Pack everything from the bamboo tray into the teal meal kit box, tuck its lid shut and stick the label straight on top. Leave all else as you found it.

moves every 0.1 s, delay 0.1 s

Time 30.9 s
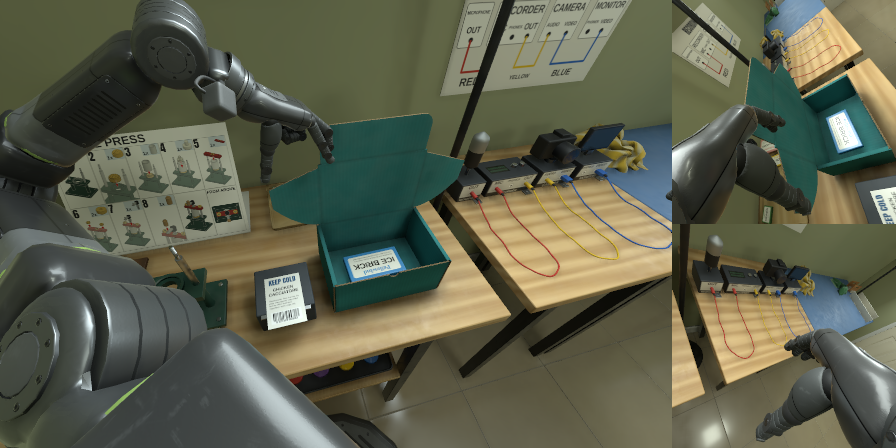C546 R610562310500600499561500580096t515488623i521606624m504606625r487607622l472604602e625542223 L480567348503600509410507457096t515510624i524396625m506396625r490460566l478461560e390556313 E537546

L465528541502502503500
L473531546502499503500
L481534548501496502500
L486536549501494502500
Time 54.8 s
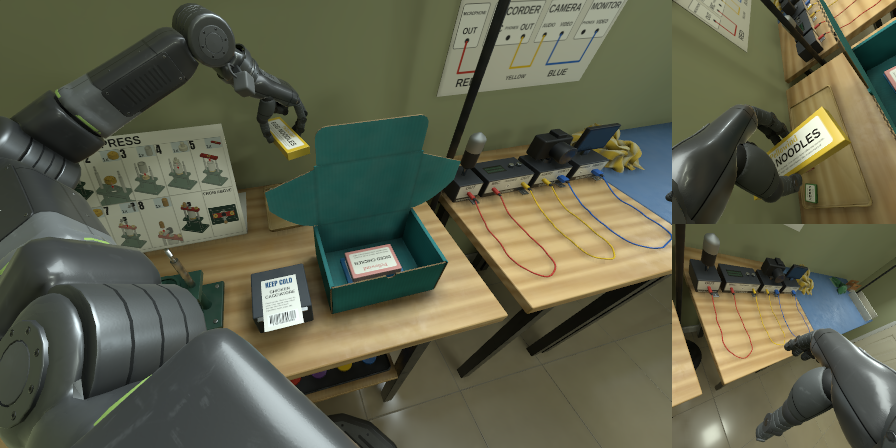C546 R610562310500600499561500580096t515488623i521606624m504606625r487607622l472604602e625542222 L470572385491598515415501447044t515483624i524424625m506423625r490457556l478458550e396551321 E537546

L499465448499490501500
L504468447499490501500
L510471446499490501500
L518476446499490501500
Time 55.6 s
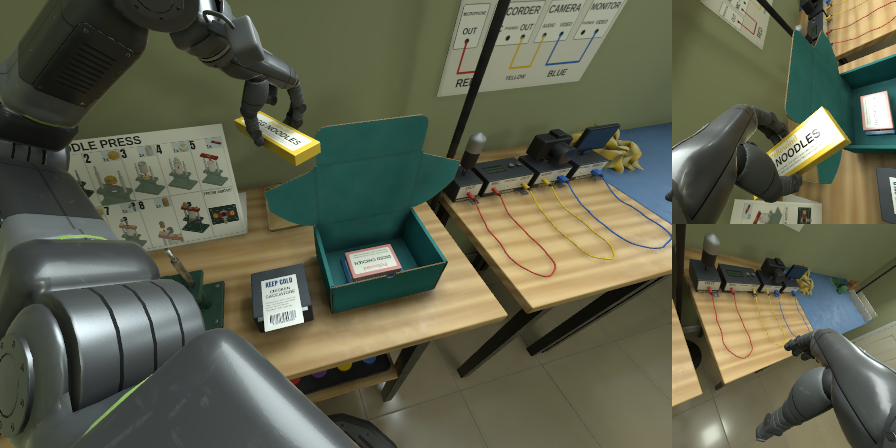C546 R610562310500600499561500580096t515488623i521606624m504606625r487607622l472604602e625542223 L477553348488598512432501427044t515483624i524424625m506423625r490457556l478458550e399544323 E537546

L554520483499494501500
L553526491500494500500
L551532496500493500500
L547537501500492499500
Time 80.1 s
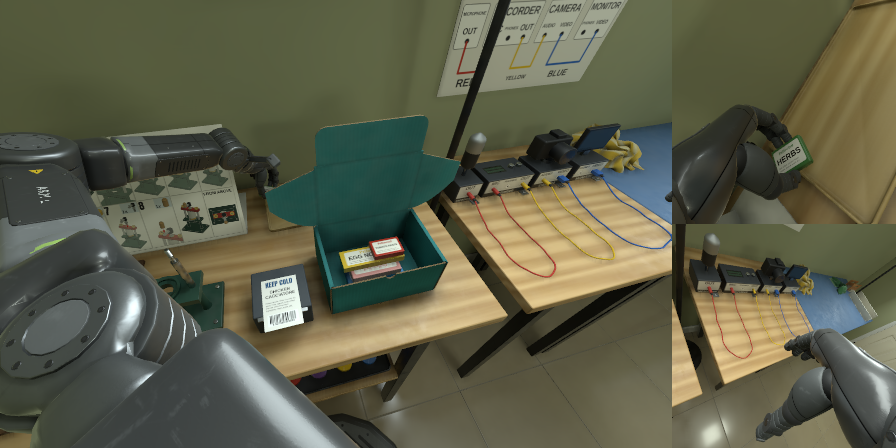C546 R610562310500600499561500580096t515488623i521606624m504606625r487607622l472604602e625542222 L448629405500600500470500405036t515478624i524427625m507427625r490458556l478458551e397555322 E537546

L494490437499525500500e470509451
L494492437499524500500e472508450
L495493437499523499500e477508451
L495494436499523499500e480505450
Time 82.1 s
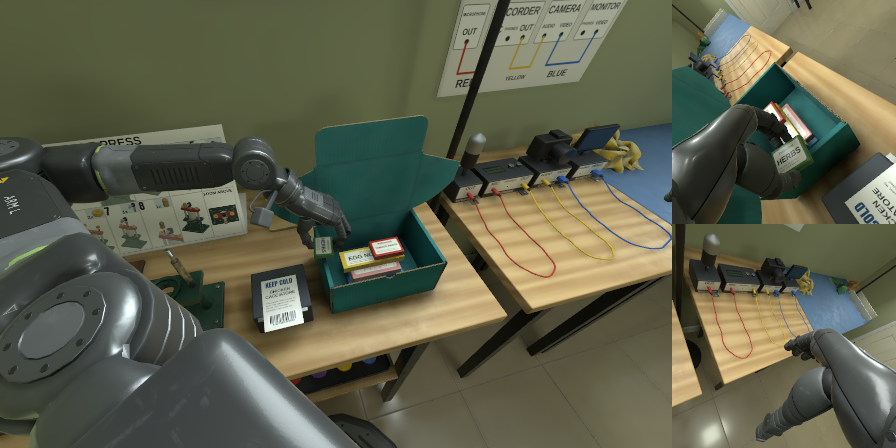C546 R610562310500600499561500580096t515488623i521606624m504606625r487607622l472604602e625542222 L495612342500600500400500492036t515478624i524427625m507427625r490458556l478458551e397554322 E537546

L532532510500488500500e534500529
L519535506500490500500
L508531503501494499500
L501524500501497499500
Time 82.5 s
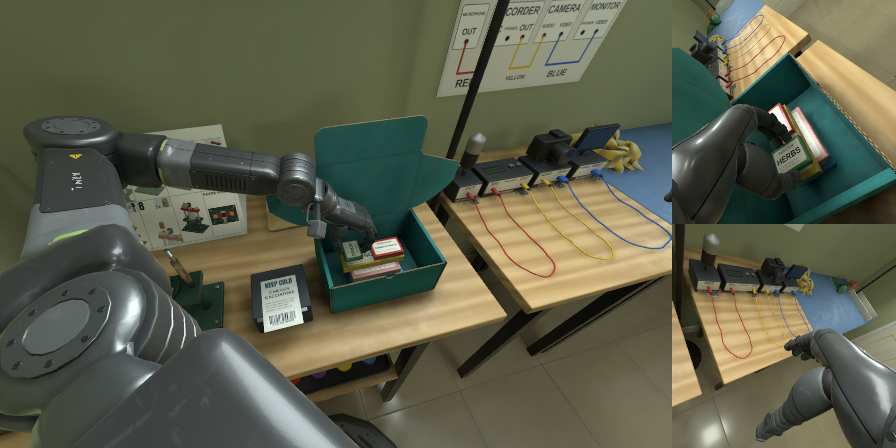C546 R610563310500600499561500580096t515488623i521606624m504606625r487607622l472604602e624542222 L509623346499600499402499478036t515478624i524427625m507427625r490458556l478458551e410554334 E537546

L499517499
L499511499
hold
hold
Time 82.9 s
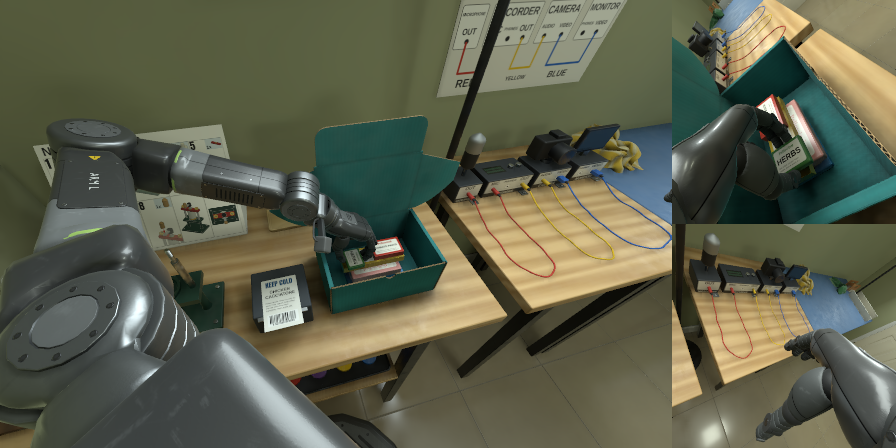C546 R610563310500600499561500580096t515488623i521606624m504606625r487607622l472604602e625542222 L509630347500600500403500476036t515478624i524427625m507427625r490458556l478458551e412556335 E537546

hold
L500498499t501485497i499508499m499507498
Lt501500500i500501500m500501500
L500496500t500501500i500499500m500499500
L500494499t500501500i500498500m500498500
L500487499t500501500i500498500m500498500
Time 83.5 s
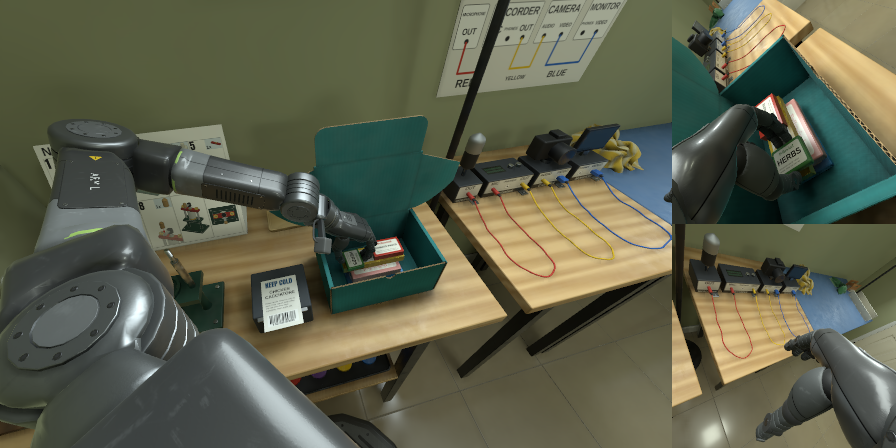C546 R610563310500600499561500580096t515488623i521606624m504606625r487607622l472604602e624542222 L509631347500600500403500476040t515481625i524426626m507427625r490458556l478458551e412556335 E537546

L502478497t500502500i500497500m500497500
L508469493t500508500i500492500m500492500r500500503l501502502
L516463486t500509500i500492500m500492500r500501504l500501503
L523457481i500495500r500503504l500502506
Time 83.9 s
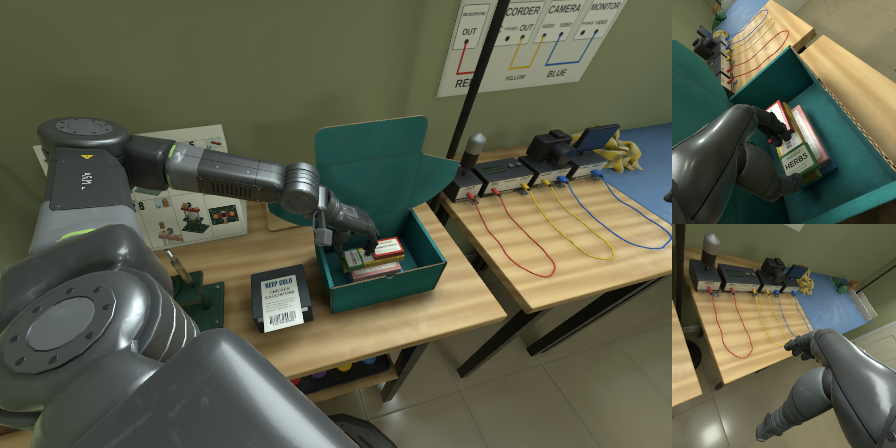C546 R610563310500600499561500580096t515488623i521606624m504606625r487607622l472604602e625542222 L510624346500600500403500476047t515484625i524421626m507422625r490458557l478459551e411554335 E537546

Re500501500 L526454479r500501505l500501504e519485512
L523459482t500501500r500500504
L517469486r500499503l501500502
L509482492r500500502
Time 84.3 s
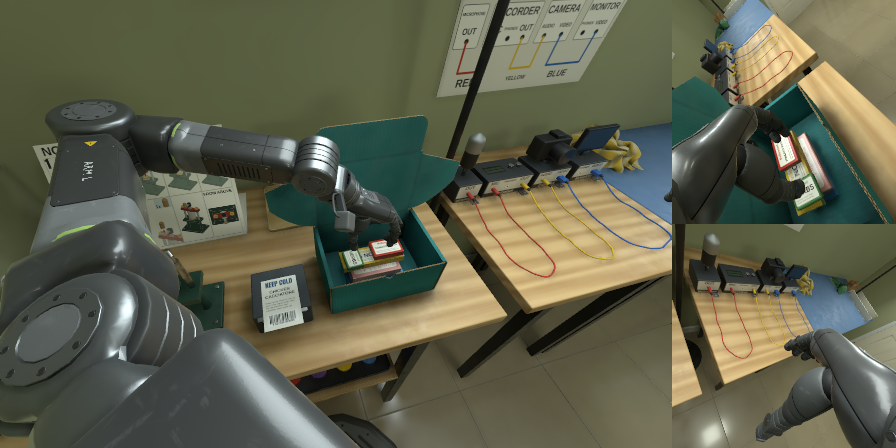C546 R610562310500600499561500580096t515488623i521606624m504606625r487607622l472604602e624542223 L518610340500600500403500476059t515490625i524417626m507416625r490460562l478460557e417549338 E537546

Lr500500502l500500502
hold
hold
hold
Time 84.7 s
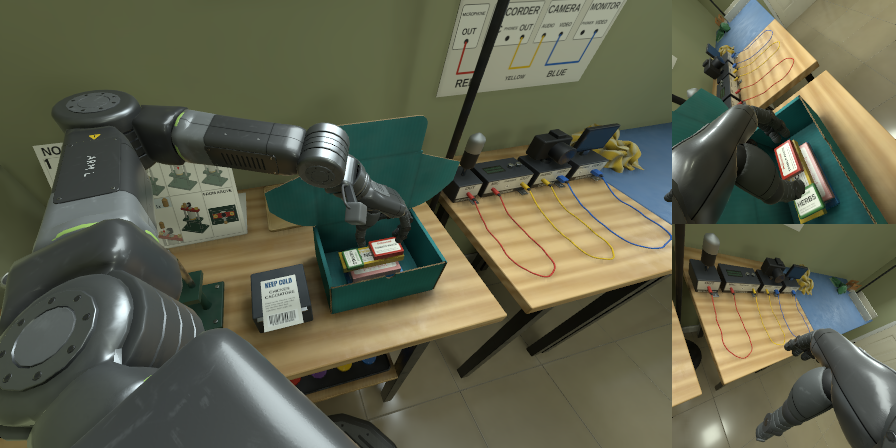C546 R610562310500600499561500580096t515488623i521606624m504606625r487607622l472604602e624542223 L521603338500600500403500476059t515491625i524417626m507416625r490460566l478460559e419548339 E537546

hold
hold
L499500498
hold
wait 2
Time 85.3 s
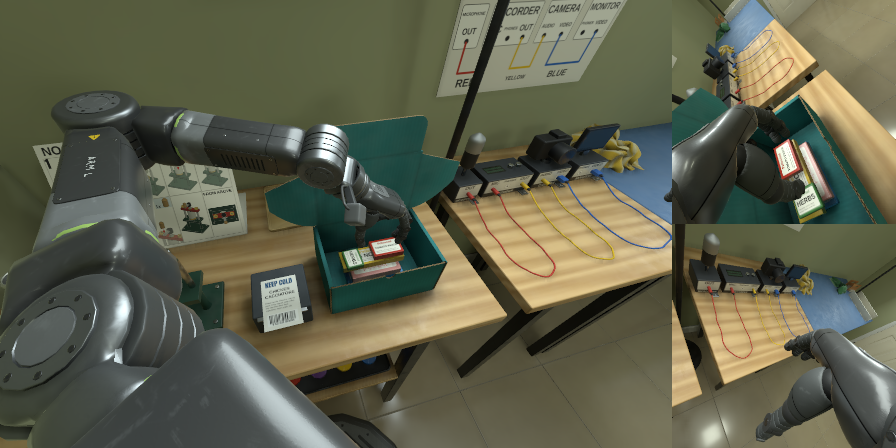C546 R610562310500600499561500580096t515488623i521606624m504606625r487607622l472604602e624542223 L521604338500600500403500476059t515491625i524417626m507416625r490460566l478460559e419548339 E537546

hold
B499497505
B498493515
B497487526
B495481537
B494476546
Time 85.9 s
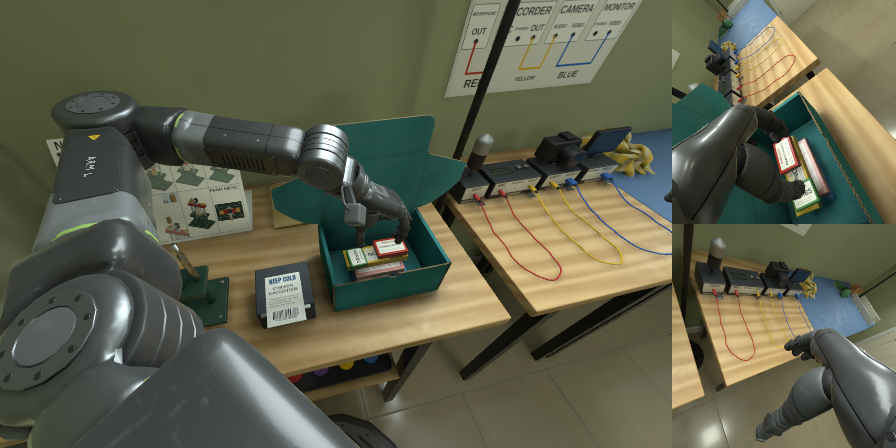C546 R610562310500600499561500580096t515488623i521606624m504606625r487607622l472604602e626542222 L521604337500600500403500476059t515491625i524417626m507416625r490460566l478460559e419548337 E537546

B493472555
B493468563
B492464570
B492461576
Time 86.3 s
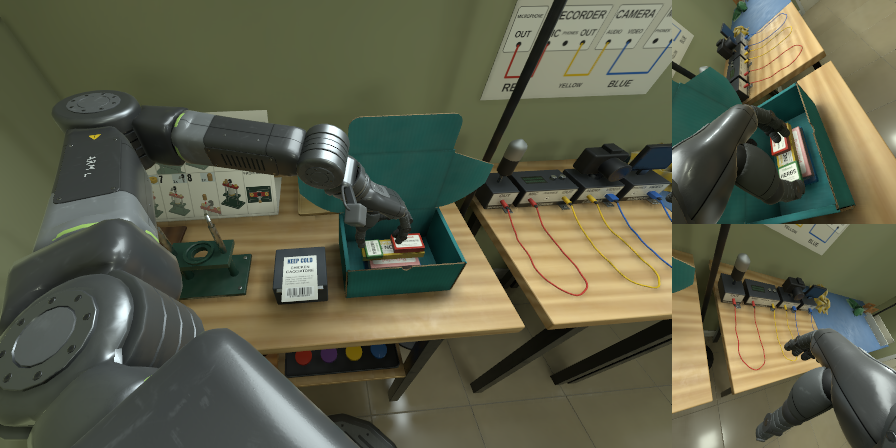C546 R610562310500600499561500580096t515488623i521606624m504606625r487607622l472604602e625542222 L521604338500600500403500476059t515491625i524417626m507416625r490460566l478460559e420548339 E537546

B492459580
B492459582
B491457584
B491457583
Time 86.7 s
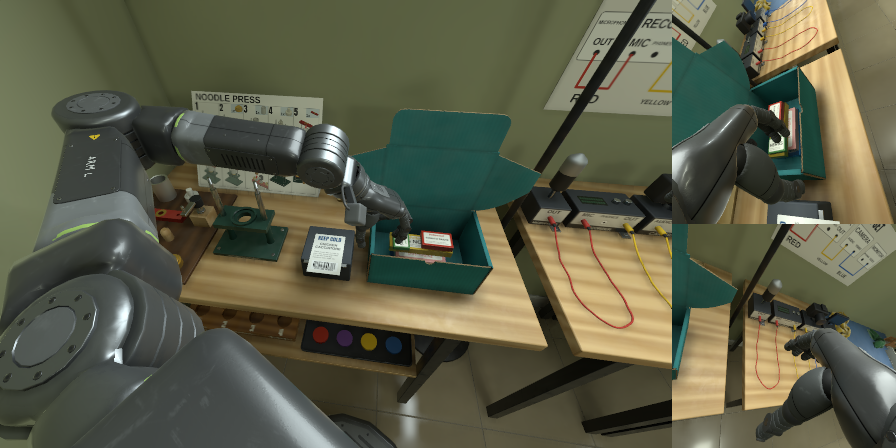C546 R610562310500600499561500580096t515488623i521606624m504606625r487607622l472604602e625542223 L521604338500600500403500476059t515491625i524417626m507416625r490460566l478460559e420548340 E537546

B491459580
B492461577
B492463573
B493466566
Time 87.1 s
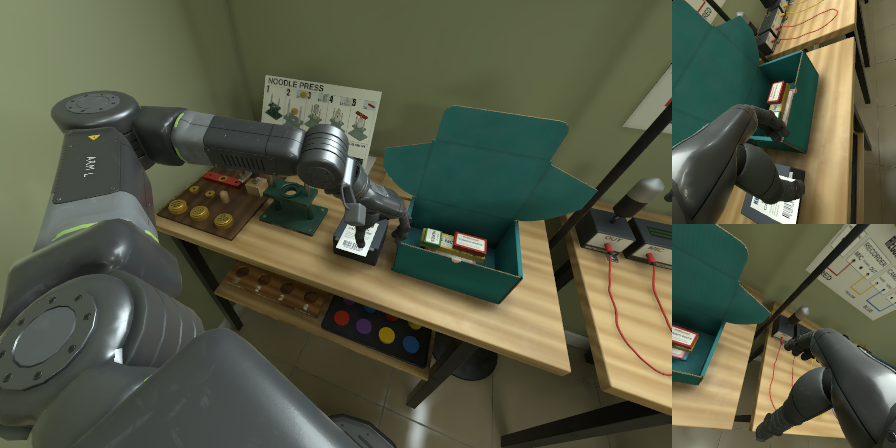C546 R610562310500600499561500580096t515488623i521606624m504606625r487607622l472604602e626542225 L521604338500600500403500476059t515491625i524417626m507416625r490460566l478460559e418548336 E537546

B493470560
B494474552
B495479542
B496484531
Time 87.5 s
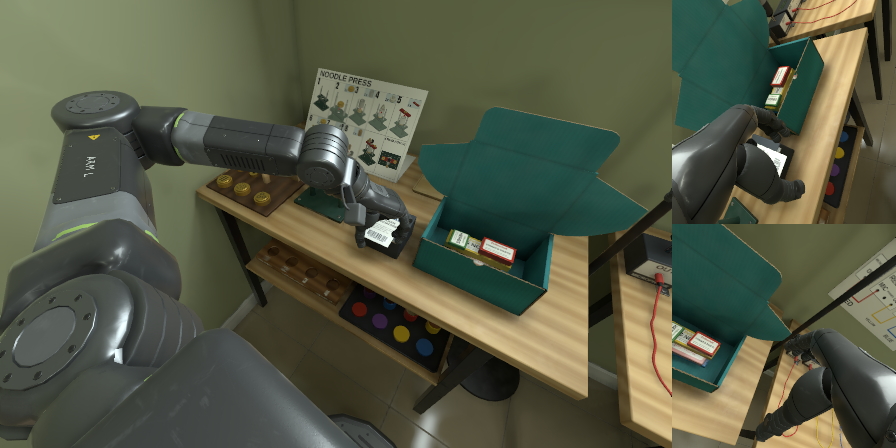C546 R610562310500600499561500580096t515488623i521606624m504606625r487607622l472604602e624542223 L521604338500600500403500476059t515491625i524417626m507416625r490460566l478460559e419548340 E537546

B497490520
B498495510
hold
hold
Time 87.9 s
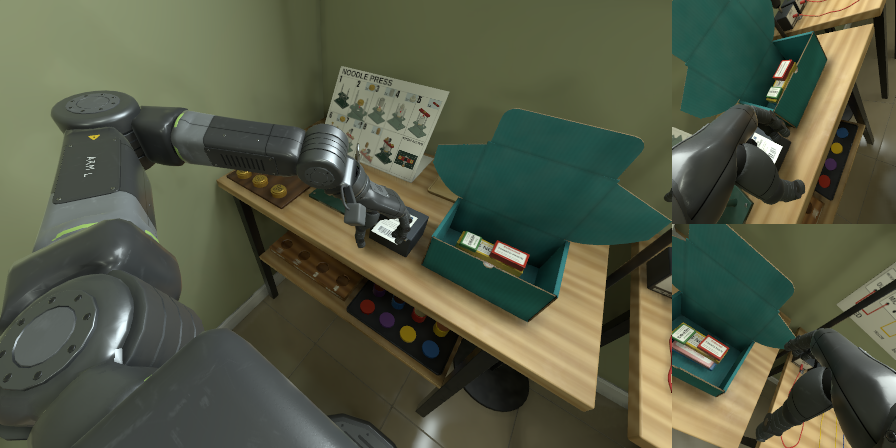C546 R610563310500600499561500580096t515488623i521606624m504606625r487607622l472604602e624542223 L521604338500600500403500476059t515491625i524417626m507416625r490460566l478460559e419548340 E537546

hold
hold
hold
hold
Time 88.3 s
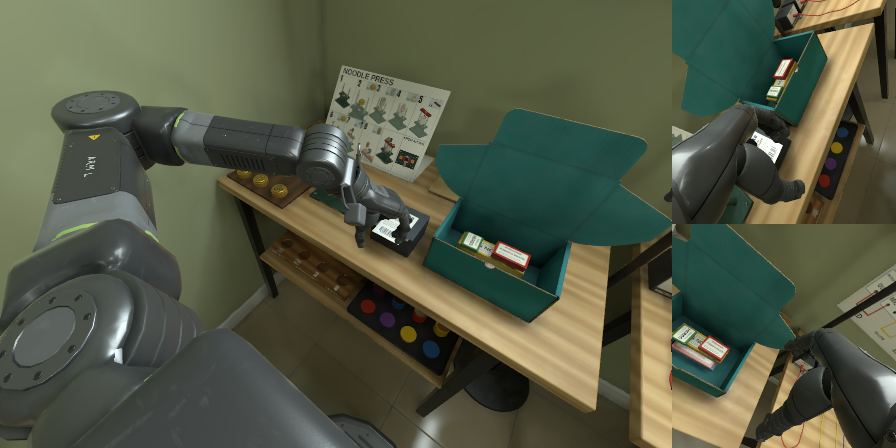C546 R610562310500600499561500580096t515488623i521606624m504606625r487607622l472604602e625542222 L521604338500600500403500476059t515491625i524417626m507416625r490460566l478460559e419548339 E537546

hold
R499498499e500502501 L500498499e500503500
Re499503502 Le499505500
Re499506503 Le499508500
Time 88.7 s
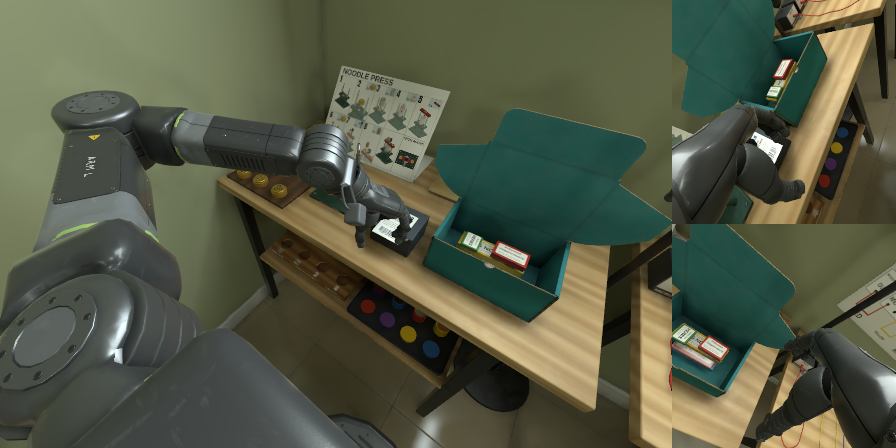C546 R610562310500600499561500580096t515488623i521606624m504606625r487607622l472604602e624542223 L521604338500600500403500476059t515491625i524417626m507416625r490460566l478460559e419548339 E537546

R500498498e499508503 Le499511500
Re499508504 Le499512500
Re499509504 L499498498e499514500
Re499509505 Le500515500
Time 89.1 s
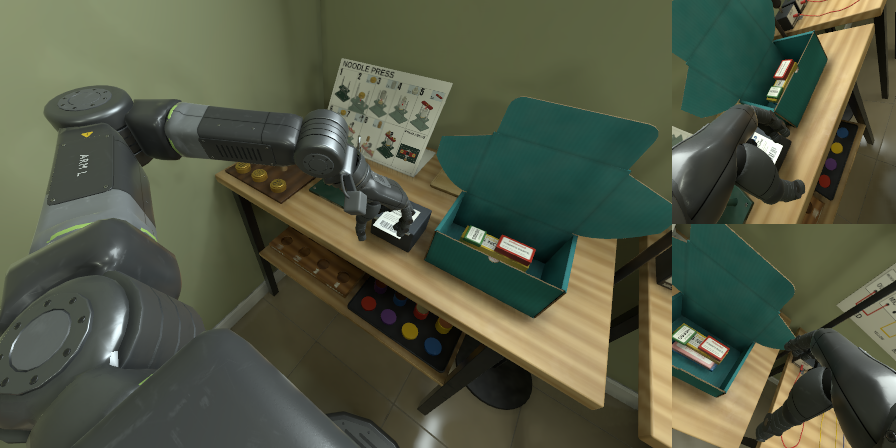C546 R609557310500600500561500580096t515488623i521606624m504606625r487607622l472604602e624540223 L521599337500600500403500476059t515491625i524417626m507416625r490460566l478460559e419547339 E537546

Re499509505 Le500514500
Re499510505 Le501514501
Re499510505 Le501514501
Re499511506 Le501516502
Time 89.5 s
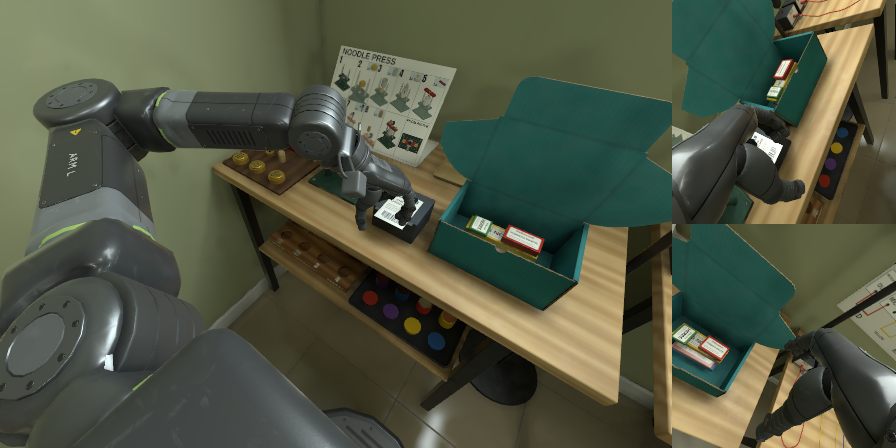C547 R608549308500600499561500580096t515488623i521606624m504606625r487607622l472604602e622535224 L519591336500600500403500476059t515491625i524417626m507416625r490460566l478460559e417545337 E537546

Re499510506 Le502515502
Re499509506 Le502514502
Re499509505 Le502513502
Re499511506 Le503515503
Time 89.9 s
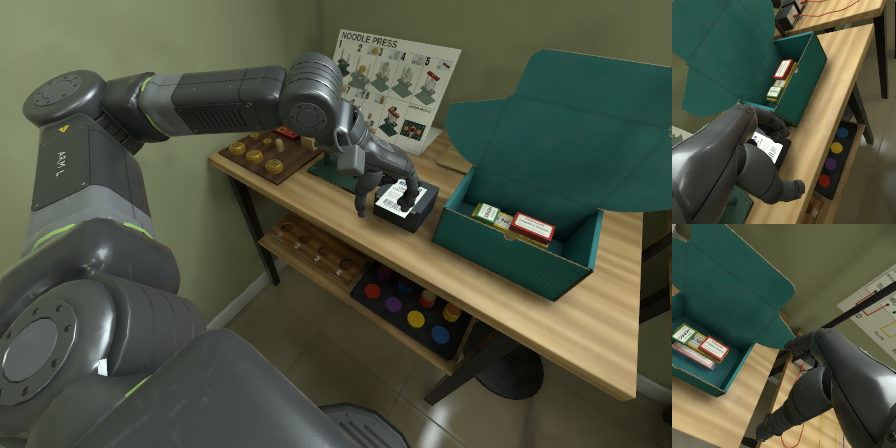C548 R607541306500600499561500580096t515488623i521606624m504606625r487607622l472604602e620531224 L517583334500600500403500476059t515491625i524417626m507416625r490460566l478460559e416543336 E537546

R500500498e499511507 L500500499e503516503
Re499510506 Le503514503
R500500499
Re499504503 Le502506502
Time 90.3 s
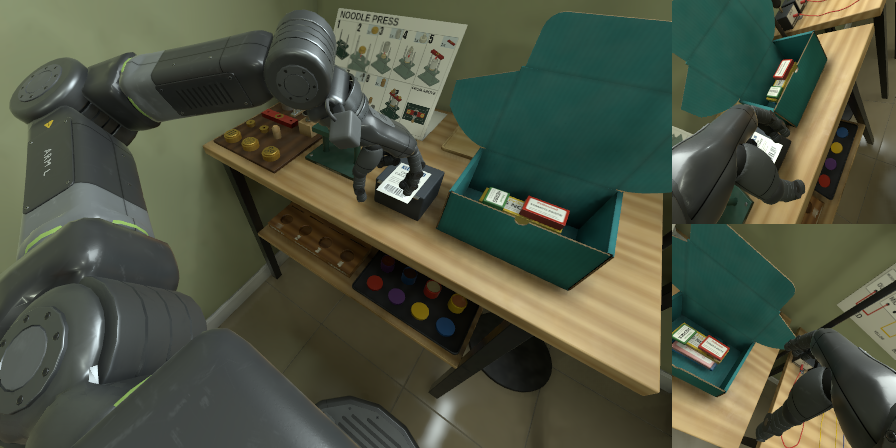C549 R605534304500600499561500580096t515488623i521606624m504606625r487607622l472604602e618528224 L516575331500600500403500475059t515491625i524417626m507416625r490460566l478460559e415541334 E537546

hold
hold
hold
hold
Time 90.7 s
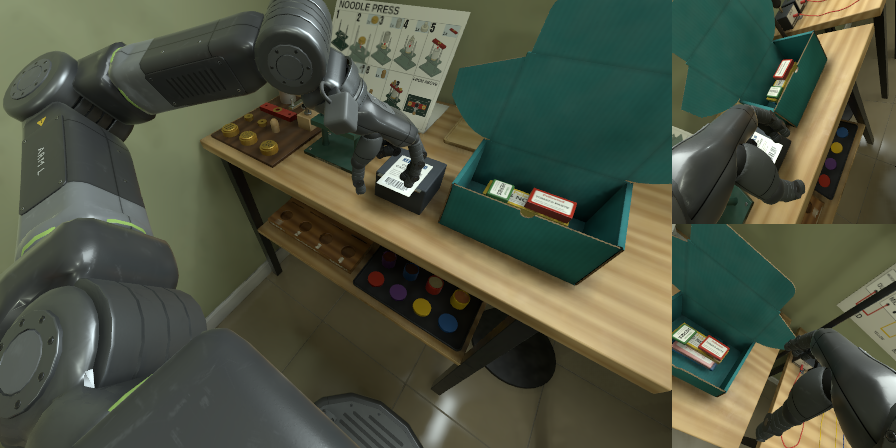C550 R603530302500600499560500580096t515488623i521606624m504606625r487607622l472604602e617525223 L514571330500600500403500475059t515491625i524417626m507416625r490460566l478460559e414538333 E537546

hold
hold
E491495
E468482
E436465
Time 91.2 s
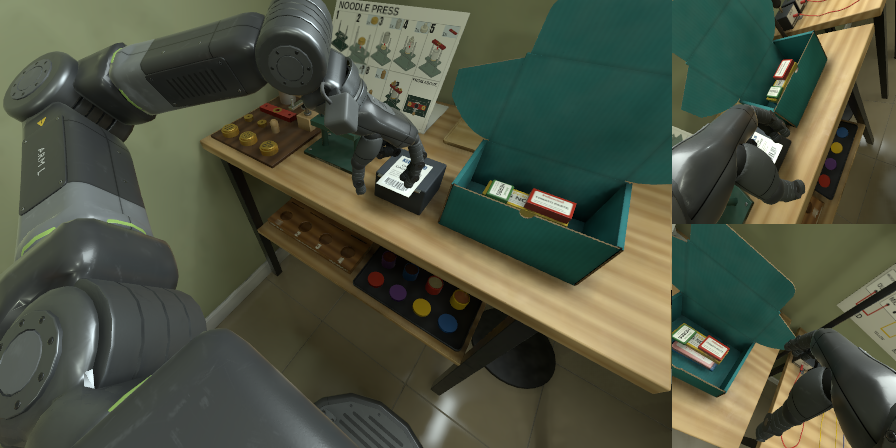C550 R603530303500600499560500580096t515488623i521606624m504606625r487607622l472604602e617525224 L514572330500600500403500475059t515491625i524417626m507416625r490460566l478460559e414538333 E537546

E408450
E396444
E405449
E435465
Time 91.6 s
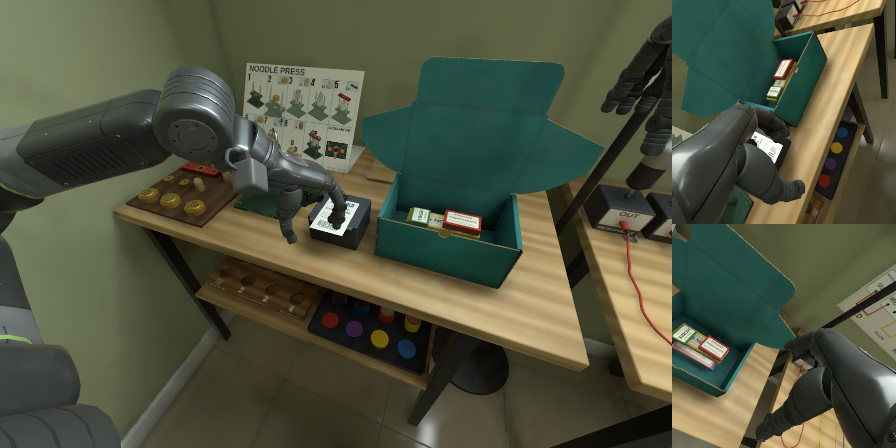C542 R581533325500600499538500593096t515488623i521606624m504606625r487607622l472604602e614528252 L488574329500600500413500451059t515491625i524417626m507416625r490460566l478460559e390541306 E522538

hold
hold
hold
hold
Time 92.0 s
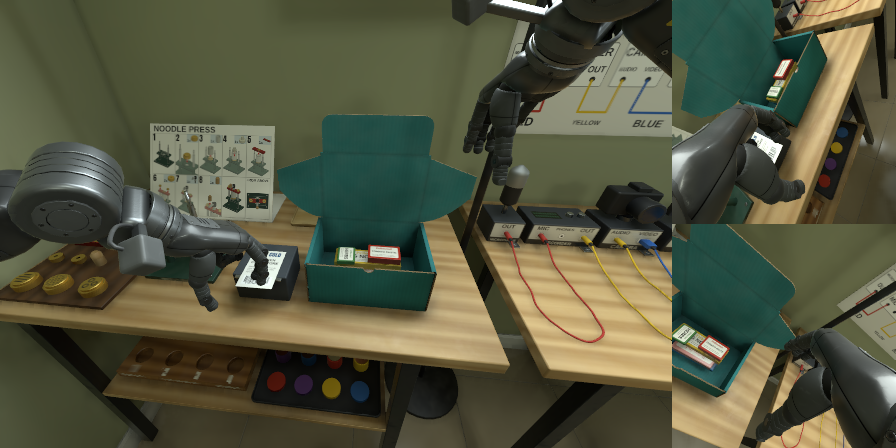C534 R551536343500600500511500599096t515488623i521606624m504606625r487607622l472604602e603531282 L461578320500600500430500429059t515491625i524417626m507416625r490460566l478460559e373544272 E506529

hold
L501499499
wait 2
Ri501500500m501500500r500484501l500495502
Ri502500500r500456492l502471507
Ri502500500m502500500r502439465l506443491
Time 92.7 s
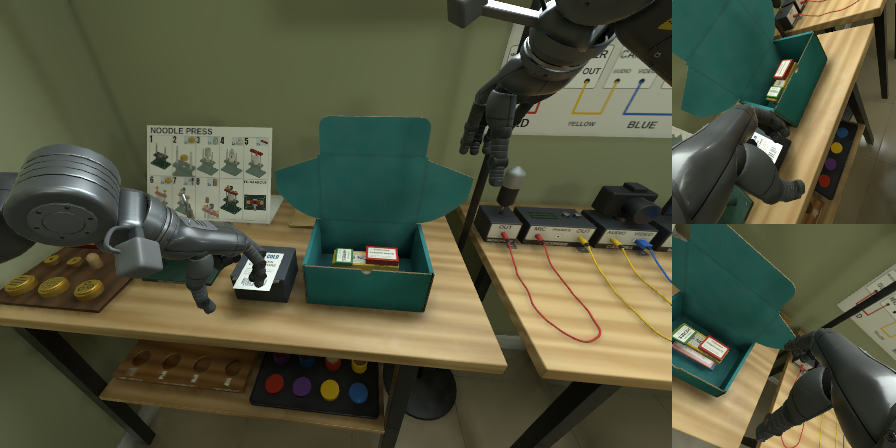C534 R551536343500600500510500599096t515488623i521606624m504606625r487602622l472603603e603531282 L460578320500600500430500429059t515491625i524417626m507416625r490460566l478460559e373544271 E506529

Rr503454448l507443463
Rl504469455
Rr501497482l500493469
Rl500500490
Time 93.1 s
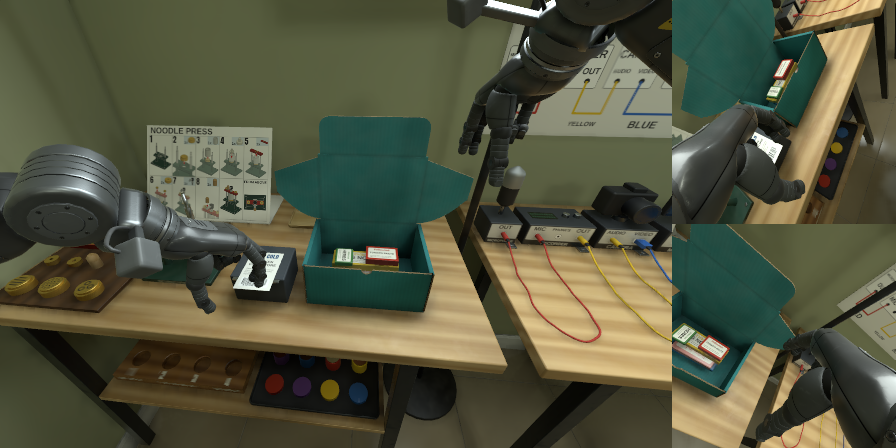C534 R551536343500600500510500599096t515488623i523606624m506606625r490539571l478538567e603531282 L461578320500600500430500429059t515491625i524417626m507416625r490460566l478460559e373544271 E506529

Rr500501496l501501495
Rr500501496 Le500507503
Rl500500499 Le500512505
Rl500500499e500500500 Le501516506
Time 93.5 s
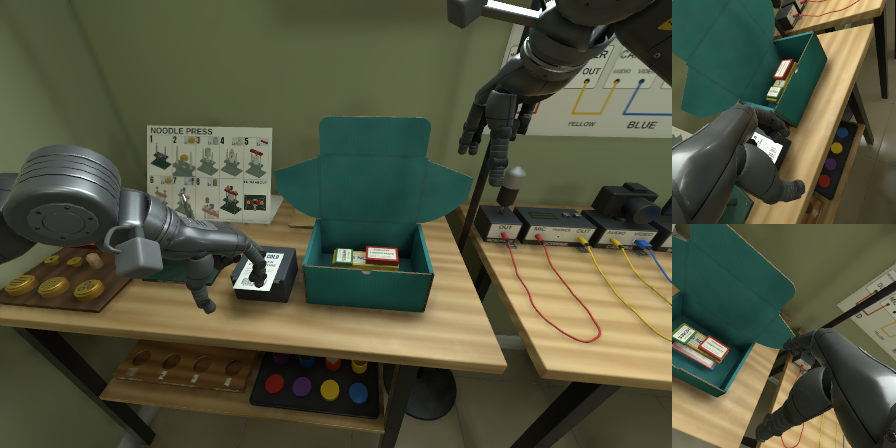C534 R551536343500600500510500599096t515488623i523606624m506606625r490540567l479539560e603531282 L461578320500600500430500429059t515491625i524417626m507416625r490460566l478460559e373545272 E506529

Rl501500500 Le501518506
Rl501500500 Le503519508
Le504520509
Le504522509
